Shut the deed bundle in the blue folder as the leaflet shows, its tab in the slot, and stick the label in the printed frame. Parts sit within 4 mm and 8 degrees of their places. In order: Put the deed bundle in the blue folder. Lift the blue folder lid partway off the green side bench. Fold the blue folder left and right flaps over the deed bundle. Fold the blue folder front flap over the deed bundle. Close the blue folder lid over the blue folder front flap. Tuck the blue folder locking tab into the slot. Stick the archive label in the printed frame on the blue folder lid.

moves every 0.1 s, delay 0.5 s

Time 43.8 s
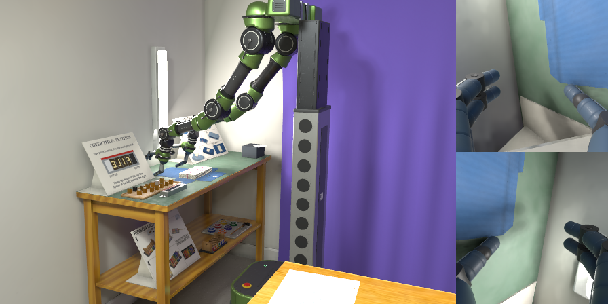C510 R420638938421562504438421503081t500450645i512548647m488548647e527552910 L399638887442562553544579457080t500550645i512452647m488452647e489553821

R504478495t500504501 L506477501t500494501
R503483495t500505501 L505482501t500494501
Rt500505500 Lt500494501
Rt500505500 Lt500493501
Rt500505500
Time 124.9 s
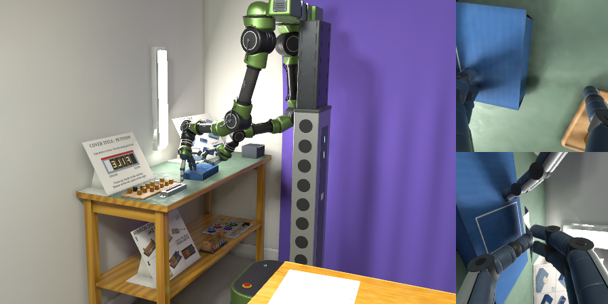C510 R470628887412536532467407512000t500493644i512506646m488505646e593569897 L448641861505599515469516406126t500575646i512425646m488425646e512565811

L510496532505500498500
R500500500 L512502534506500498500
L512503533505500498500
L511503530505500498500
L508502520
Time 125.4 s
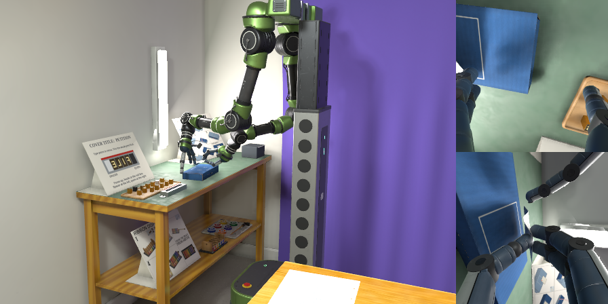C510 R471628887412534532468406511000t500493644i512506646m488505646e593569897 L449630866505599515469516406126t500575646i512426647m488426647e512565813

hold
hold
L501499499501500500500
hold
hold
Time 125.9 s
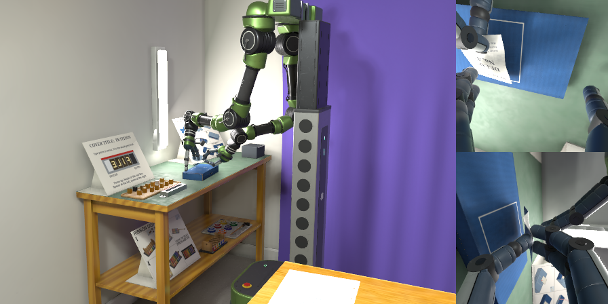C510 R471628887412534532468406511000t500493644i512506646m488505646e593569897 L453631879507597521470523407126t500575646i512426647m488426647e510563818

R501503499500498500500
R502506499500496500500
R503509499
R503508499499498499500
R502506499498499495500
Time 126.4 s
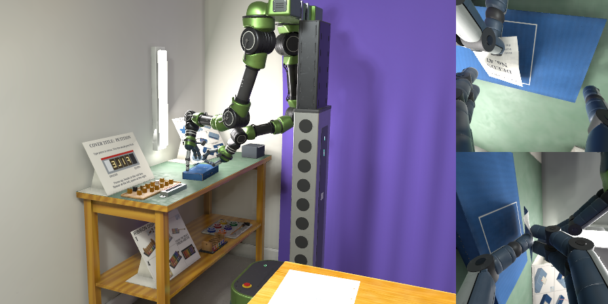C510 R471628887412534532468406511000t500493644i512506646m488505646e593569897 L454631880508597523470524408126t500575646i512426647m488426647e510563818

R501505499497500490500 L500501498
R501504499495500485500 L499506493497500501500
R501504499494500481500 L499512487494500502500
R502504499494500480500 L499516484492500503500
R501503498494500481500 L499518484493500503500
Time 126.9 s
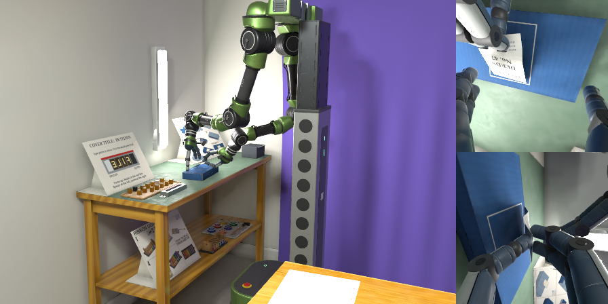C510 R472631887411535529467406511000t500493644i512506646m488505646e594569897 L454631880508597523470524408126t500575646i512426647m488426647e510563818

R501502498496500486500t500509496i500490495m500491496 L500518488495500502500
Rt500507497i500491496m500492497 L500517492
L501514496
L501511499
L501507500
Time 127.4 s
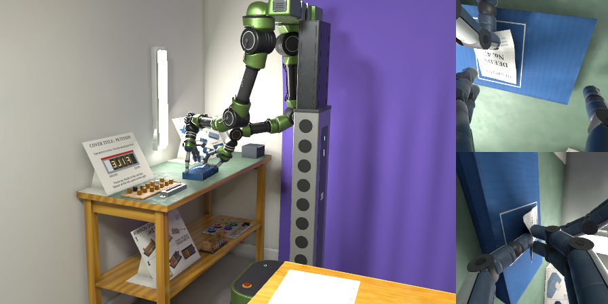C510 R472634887421556525446417517000t500493644i512506646m488505646e588569894 L453635876506598517469518406126t500575646i512426647m488426647e511563818

hold
hold
Li500502501m500502501
Li500503501
Rt500506498i500494497m500494497 Lm500503501
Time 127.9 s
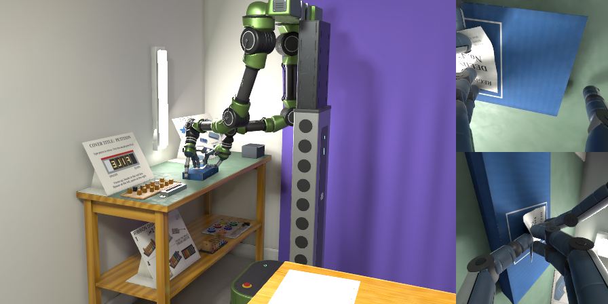C510 R472634886427564524439423519000t500493644i512506646m488505647e585570893 L453641874505599514469515406126t500575646i512425646m488425646e510563818

Rt500502499i500498499m500498499
Rt500499500i500501500m500501500 Li500503501m500503501
Rt500498500i500502500m500502500
Rt500496500i500503500m500503500 Li500504502m500503501
Rt500495500i500505500m500505500
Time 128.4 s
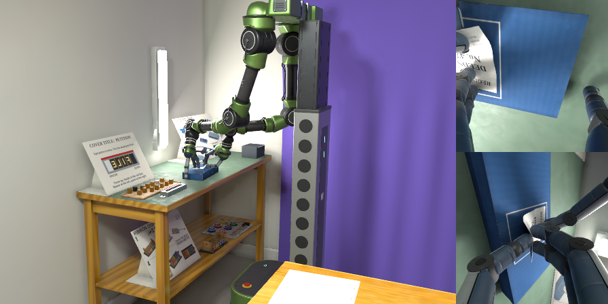C510 R472634886427564524439423519000t500493644i512506646m488505647e585570893 L453641874505599516469517406126t500575646i512425646m488425646e510563818

Rt500486500i500512500m500514500 Lm500504501
Rt500482501i500513501m500515500
Rt500482500 Lm500504502
Rt500486500 Li500505502
Rt500488501i500503500
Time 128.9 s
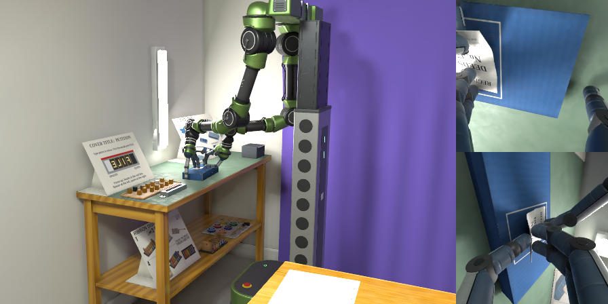C510 R472634886427564524439423520001t500490645i512509646m488507647e585570893 L453641874505599516469517406126t500575646i512425646m488425646e510563818

Rt500488501
Rt500489502
R505501499 Lm500504502
R506500499
R506499499t500490502
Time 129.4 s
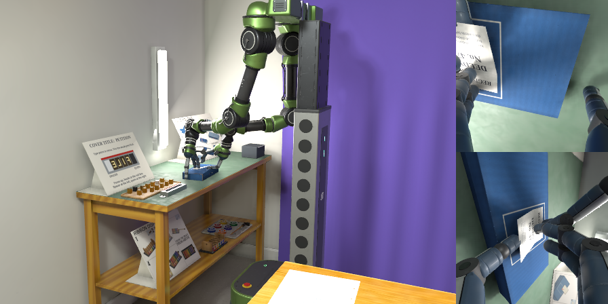C510 R471634886427564524439423519029t500476644i512522647m488523647e585570893 L453641874505599516469517406126t500575646i512425646m488425646e510563818

R506499499t500491502 Li500505503
R507498499t500492502 Lm500505502
R508497498
R515493496t500495501 Li500506502
R520489495t500497501
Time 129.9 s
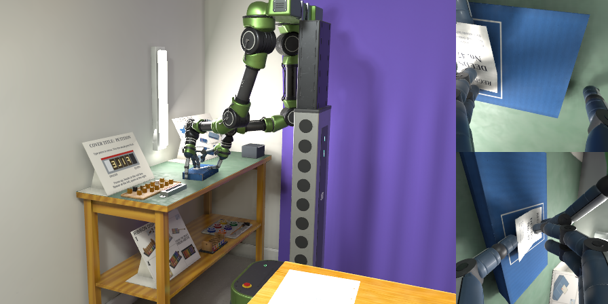C510 R472633886427564524439423519033t500473645i512523647m488523647e585570893 L453641874505599516469517407126t500575646i512425646m488425647e510563818

R528483500500497499500t500501500
R534478508499493499500t500507499 L502502499
R541474519499488498500t500508499 L502495498
R544471527499485498500t500507499 L505486498m500505501
R540473528500486498500 L515483495
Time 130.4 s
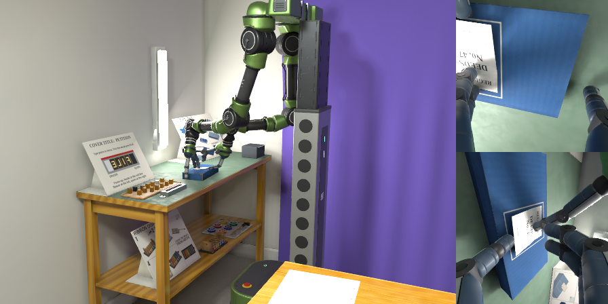C510 R476631885427564524439423520039t500467647i512523647m488523647e589569894 L453641874505599516469517407126t500575646i512426647m488426647e510563818

R534477524500488499500 L525485491i500501500m500500499
R521486514 L529494489i500497499m500496499
R511493506 L526503489i500496498
R502498501501499500500 L517510493
L509515496i500498499m500499500
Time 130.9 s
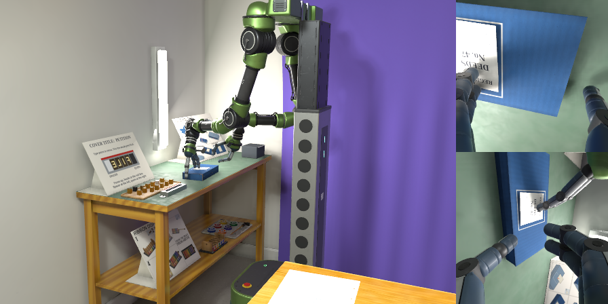C510 R490621891426566512435425512031t500475646i512523647m488523647e608565894 L453639874505599514469515406126t500575646i512430648m488430648e512564817

L503514499
L501512500
L501507500
L501504499
L501495499m500501500
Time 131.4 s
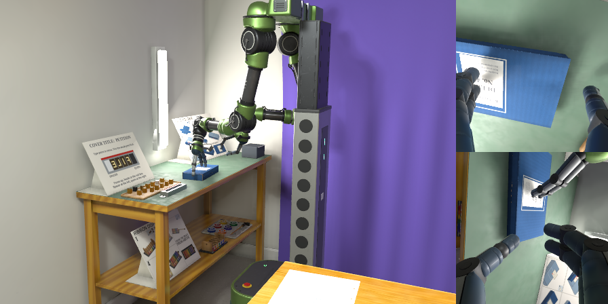C510 R497617896426567506433426506030t500476646i512523647m488523647e613564891 L463639870504599513469514406126t500575646i512427647m488426647e518566811

L501484499
L500473499501500500500
L498465497506500499500
L496462492515500495500
L494462488522499493500
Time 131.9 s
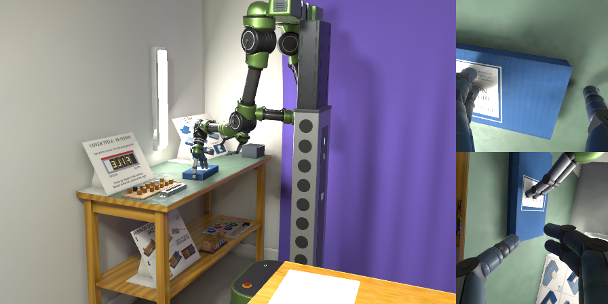C510 R497617896426567506433426505030t500476646i512523647m488523647e613564891 L463641870505599515469516406126t500575646i512425646m488425646e518567811

L493464487525500492500
L493468489523500493500
L495478493516500495500
hold
hold
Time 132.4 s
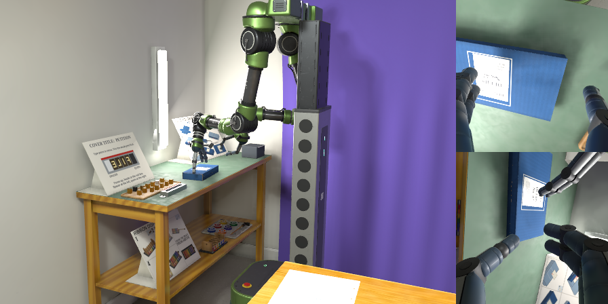C510 R497617896426567506433426506030t500476646i512523647m488523647e613564891 L463629869508597524470525408126t500575646i512426647m488426647e521568805

hold
hold
R489506505493506498500t500505500i500496500m500495500 L498509504494500502500
R477513511486512496500i500495500 L496519511487500505500
R463520518479519494500t500505500i500495500m500494500 L492530518479501507500
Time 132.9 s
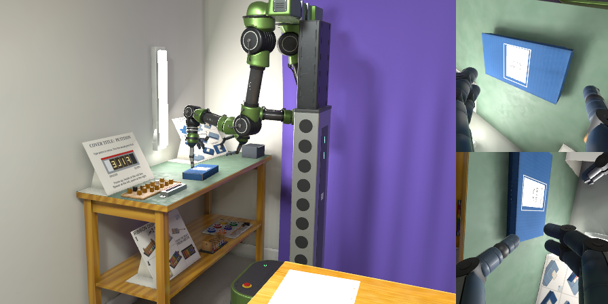C510 R497617896426567506433426506030t500476646i512523647m488523647e613564891 L460619866515587548474550418126t500575646i512426647m488426647e523569800

R457524521476522492500t500505500i500495500m500494500 L491536522475501508500
R454526523474523492500t500505500i500495500m500494500 L491535520477500508500
R456525522475522492500t500505500i500495500m500494500 L494531515482500506500
R465523518480518494500t500505500i500495500m500494500 L497525508489500504500
R476521512486512496500t500505500i500495500m500494500 L500522503
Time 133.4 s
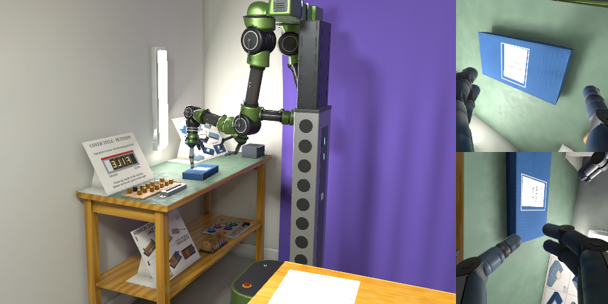C510 R491621899429570506432430522022t500480646i512519647m488519647e604566889 L459624869512592537472539412126t500575646i512426647m488426647e520568804

R486520506493507498500t500505500i500495500m500494500 L501517500
R493518502t500506500i500495500m500494500 L502513499
R497516500t500506500i500495500 L501510499
R500513500t500502500i500497500m500499500 L500509500
Rt500505498i500496498m500495498 L500508500
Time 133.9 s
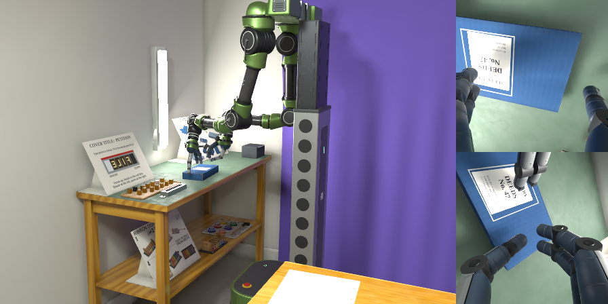C510 R475631907437578501438449560008t500487646i512513647m488511647e580570892 L456637874505599513469514406126t500575646i512426647m488426647e512564817

R501505500t500508496i500492497m500491496 L499507502
Rt500513493i500488495m500486494 L498506503
Rt500513493i500489495 L498505504
Rm500486494 L498505504i500503502
Ri500490495 Lm500502502
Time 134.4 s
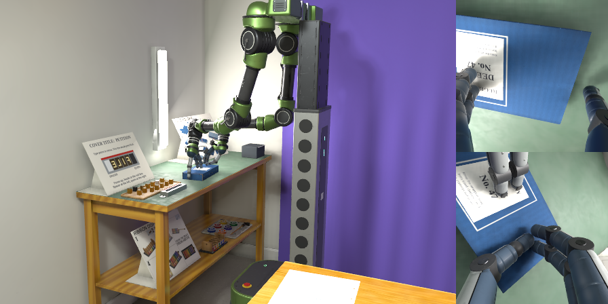C510 R472637908438578501440452564000t500495645i512507647m488506647e577570893 L456641874504599514469515406126t500575646i512425646m488425646e512563818

hold
Li500505502m500503502
Lm500504502
Rt500505498i500495498m500491497 Li500505502
Rt500499501i500499500m500496499 Li500505502m500505502
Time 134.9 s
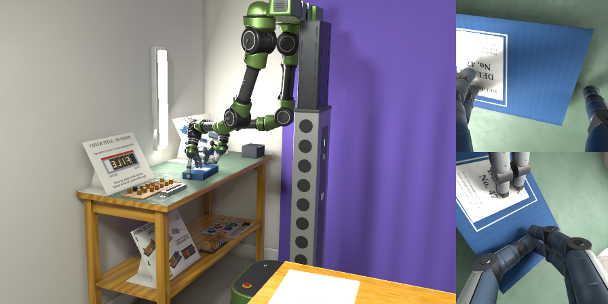C510 R472637908438578501441452564000t500499643i512504646m488505647e576570893 L455642875505599516468517407126t500575646i512424646m488425646e511563818

Rt500497501i500501500 Li500506502
Rm500496499
Lm500505501
Ri500499500 Lm500505501
R502505500t500501500 L500506500
R502506500 L500507500i500506503m500505502
R503506500 L500507501m500506502
R503507500 L499508501i500507503
hold
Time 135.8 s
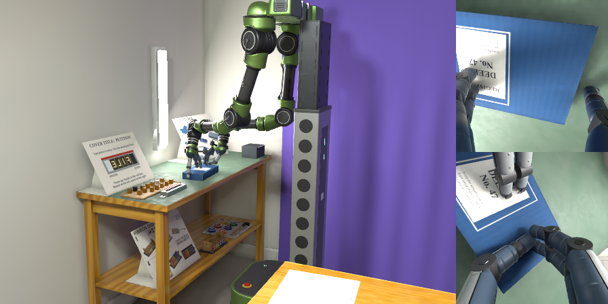C510 R472637908438578501440452564000t500496644i512505646m488506647e577570893 L455642876505599516468517407126t500575646i512425646m488425646e511563819

L498508502m500506503
L497508503
L496507503i500507503
Li500507503
hold
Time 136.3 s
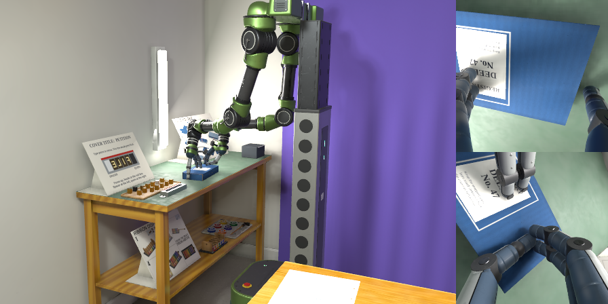C510 R472637908437578501441451564000t500496644i512505646m488507647e577570893 L455642876505598517468518407126t500575646i512425646m488425646e511563819

Li500508503
hold
L498507502
Lm500506503
hold
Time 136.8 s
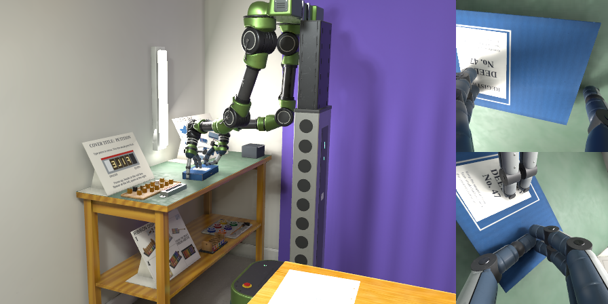C510 R472638908437578501441451564000t500496644i512505646m488508648e577570893 L455642876506598517467518407126t500575646i512425646m488426646e510563819

hold
L497508502
R502507500 L497508503m500506502
R503507500 L496508504
L496508505
R503508500t500503499i500497499m500490497 L496508505
R503508500t500508496i500492496m500485494 L496508505
Rt500513493i500489494m500482492 L497509505
R504509500 L496509505
Rt500509495
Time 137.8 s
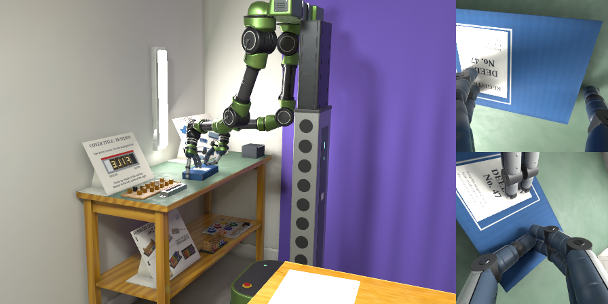C510 R473638907437578501441451564000t500497644i512505646m488510648e577570893 L454642877506598518467518408126t500575646i512426647m488426647e510562820

Rm500482492
hold
Lm500505502
Rt500506497i500491496m500484493
Rt500499500i500497499m500489496
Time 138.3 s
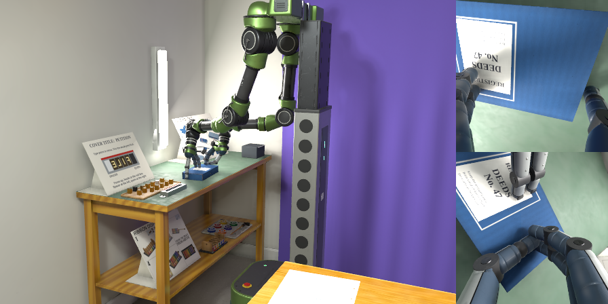C510 R472638907437577501441451564000t500501642i512504646m488509648e578570892 L453642879506598518467519407126t500575646i512426647m488427647e508561821

Rt500495501i500500501m500492497
Rt500496501 Li500506502
R503508500
R502507501t500499500i500500499m500490497 L499508501m500504502
R501505501t500494501i500505500m500495498 L500505500
R500502502t500485502i500513500m500504498 L502501499
R499499502t500480502i500518501m500511498 L503498498
R500494502t500478503i500515501m500513499 L504494496i500506503
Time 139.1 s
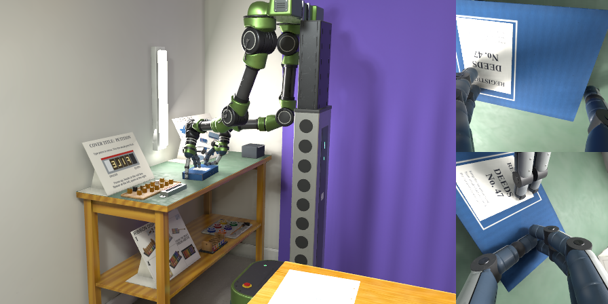C510 R473638907437577501441451564000t500497643i512505647m488512648e578570892 L453642879506598518467519408126t500575646i512426646m488426647e508561822

R503486497t500478504m500509500 L505487492
R507478489501499499500t500480504i500503500 L506481485
R508478472511494498500t500484503 L506482470i500501501m500500499
R507482457521489496500t500497501 L506489456i500496499m500497499
R505489447529485495500t500505500 L506498451i500495498m500496498
R503494446530485495500t500508499 L505504455i500496498
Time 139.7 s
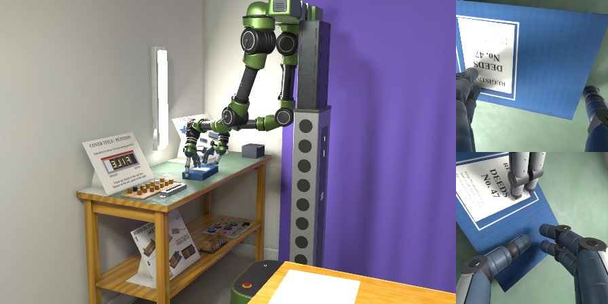C510 R472637908438578501440452565019t500485643i512521647m488521647e577570893 L453641878505599515468516406126t500575646i512428648m488428648e510562821

R502503458524489496500 L503510471
R501511474515493498500 L502516485
R501515489 L500517496
R501514496 L501516499
R501509499 L501509500
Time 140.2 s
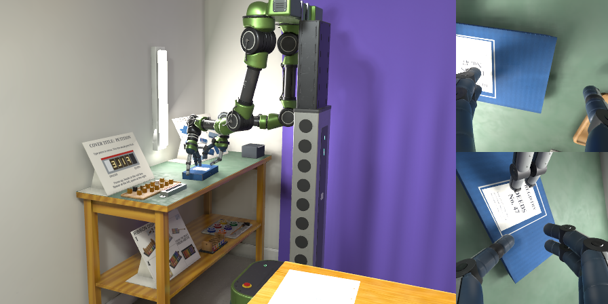C510 R475629892441580515430441539033t500473646i512523647m488523647e581570892 L456636862504599514469514406126t500575646i512427648m488427647e517567808

hold
hold
Lm500501501
hold
Li500502501m500502501
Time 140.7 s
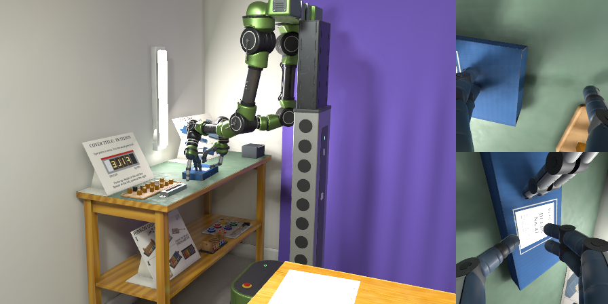C510 R475634886442578522426438527030t500476645i512523647m488523647e579570892 L456641858504599514469514406126t500575646i512425646m488426646e519567806

Li500503501
Lm500503501
hold
Li500503501
R500502500
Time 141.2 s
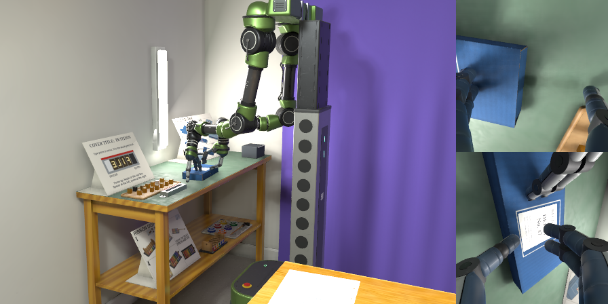C510 R475634885442579521426438527030t500476645i512523647m488523647e579570892 L456641858505599515469516406126t500575646i512425646m488425646e519568806

R499504501
Li500503501
Lm500503502
Rt500497501
hold
Li500503502
Rt500496502
Li500504502
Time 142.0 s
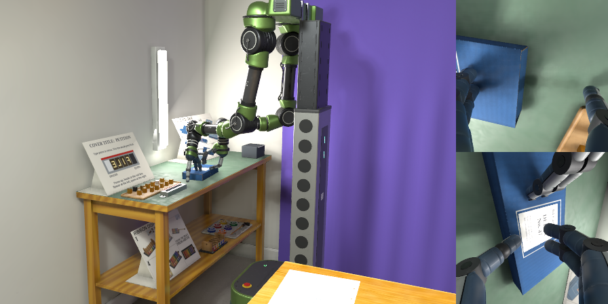C510 R474635885442579521426438527028t500478645i512523647m488523647e578570892 L456641858505599515469516406126t500575646i512425646m488425647e519568806

Rt500495502 Lm500504501
hold
Rt500494501
R499502501
R498502501
R497503501t500494502
R496503502t500494502
R496503502
R495503502 Li500504501
R495503502t500493502
R495503502
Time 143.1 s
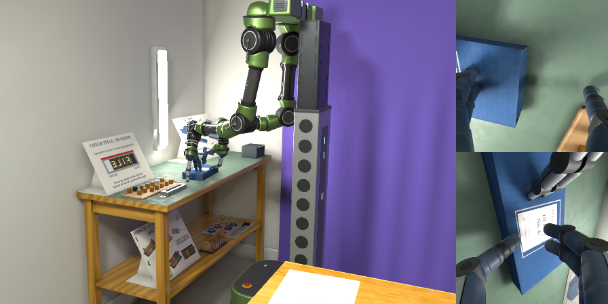C510 R474635886442579521426438527029t500477645i512523647m488523647e578570892 L456641858505599515469516406126t500575646i512426647m488426647e519568806

hold
L501504499
hold
hold
hold
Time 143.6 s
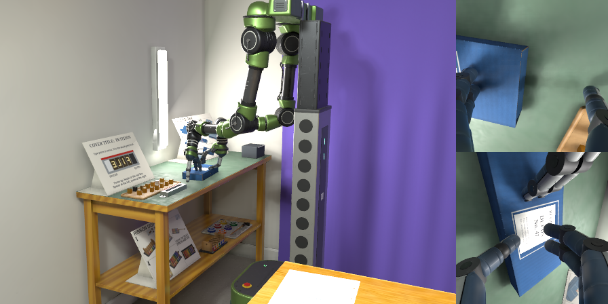C510 R473635886442579521426438527029t500477645i512523647m488523647e576570892 L456641858505599515469516406126t500575646i512426646m488426646e518568806

R498503502 Li500504502
R497503502t500493502
R496503502
R496503502
Li500505502
R497503502t500493501 Lm500504502
R497504502
Rt500494501 Lm500505502
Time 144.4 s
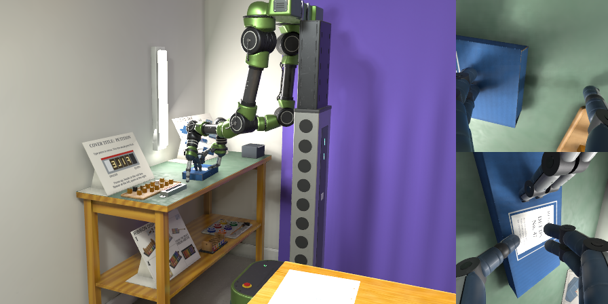C510 R472634886442579521426438527030t500476646i512523647m488523647e576570892 L456641858505599515469516406126t500575646i512425646m488426646e518568806

hold
Rt500495502
Rt500496502
Li500505502
hold
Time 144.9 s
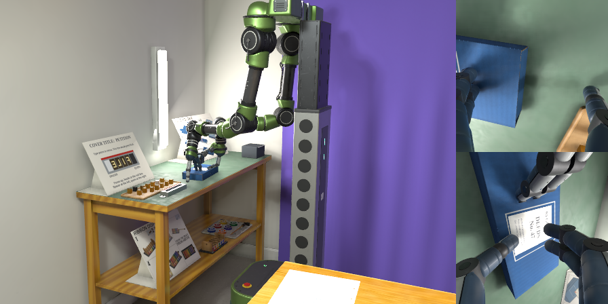C510 R471634886442579521426439527031t500475646i512523647m488523647e575570891 L456641858504599515469516406126t500575646i512426646m488426647e518568806

Rt500496502
hold
Rt500497501
R497504502
R496504502 L502505499
R495504503 L503506499i500506503
R494504503
Rt500498501 Li500506502
R495504503501500501500 L502507499
Rt500499501
Rt500500502 L502506499
hold
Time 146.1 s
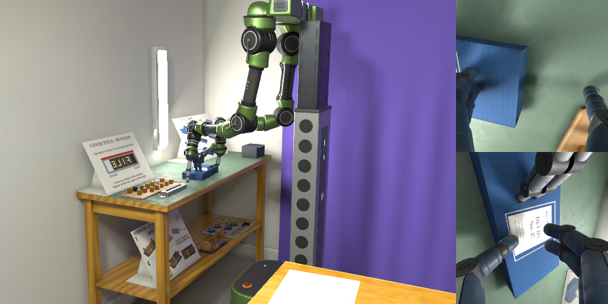C510 R471634887443579521426439527032t500474645i512523647m488523647e574570891 L456641858504599516470516406126t500575646i512426647m488426647e519568806

Rt500501501 Lm500506502
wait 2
Rt500501501 L503507499
L503509499
R494504503 L504510498
R494503503t500501500 L504511498i500507503
Rt500502500 L504511498
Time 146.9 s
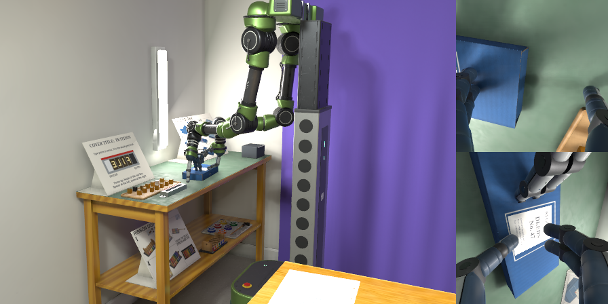C510 R471634887443580521425440527031t500475646i512523647m488523647e574570891 L456642858504599516470517406126t500575646i512426646m488426646e519568806

R494502503
R495501503 Lm500507503
R495500502t500503500
R495500502 Li500509504
R495499502t500505500 Lm500508504
Rt500505499 Li500510504m500509504
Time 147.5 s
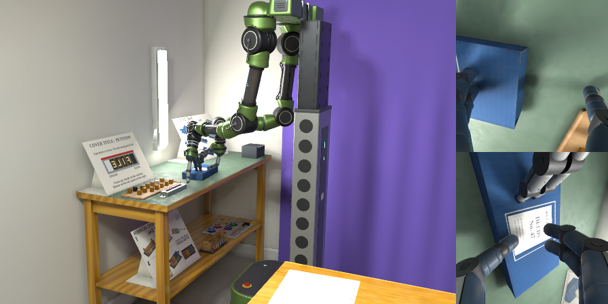C510 R471634887443580521425440527031t500474646i512523647m488523647e574570891 L456642858504598518470518406126t500575646i512424646m488425646e519568806

R495498502t500506499
Rt500507498
R496499502t500508498 L504509499494501501500i500511504m500509503
Rt500509498 Lm500510503
Rt500511498
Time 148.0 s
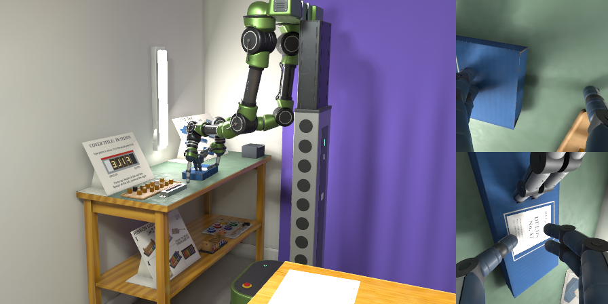C510 R471634887443580521425439527033t500473647i512523647m488523647e574570891 L456642858505598518470519406126t500575646i512424646m488424646e519568805

Rt500511497
Rt500512497
Rt500512497
Rt500502500 Li500511504
Rt500495501
R501499500500497500500t500491502i500502500m500502500
R502496504500483498500t500493501
R502492508499467497500i500502500 Li500512503m500510504
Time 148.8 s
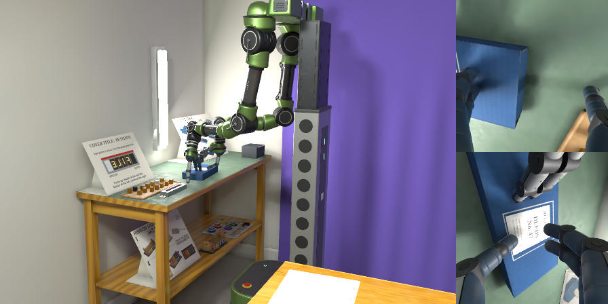C510 R469633887442579521426439527024t500482644i512523647m488523647e573570891 L456642858505598518470519407126t500575646i512425646m488426646e519568805

R503491512500455496500
R504492512500451496500
R505496512500450497500 Li500512504
R505498511500449498500
R505501511500449499500
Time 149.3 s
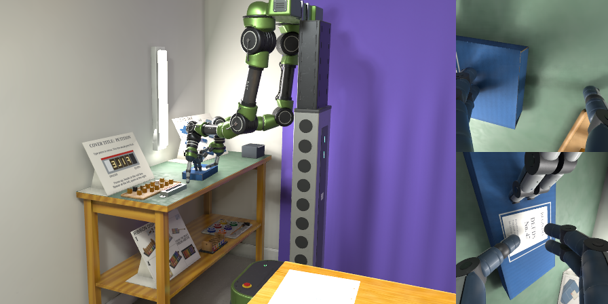C510 R469633888441579516423439519032t500475646i512524647m488524647e574570892 L456642858505598519470519407126t500575646i512425646m488426646e519568805

R505503509501452500500
R505506507501465500500 Li500512505
R503508503501480500500
R502511500500492500500
R501511498
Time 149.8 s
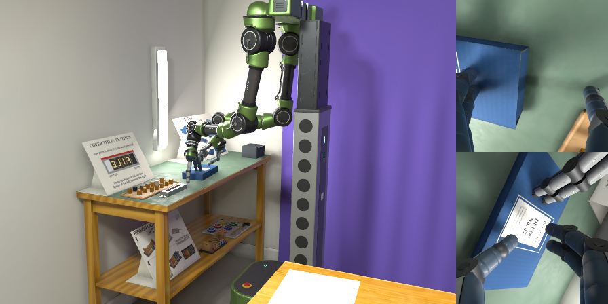C510 R471630892449582474427442463034t500474646i512525647m488525647e572570893 L456642858505598519470519407126t500575646i512426646m488426646e519568805

R499508496 Lm500511504
R498503494
R498502493
R498502493 Li500513505
R498501494t500498501
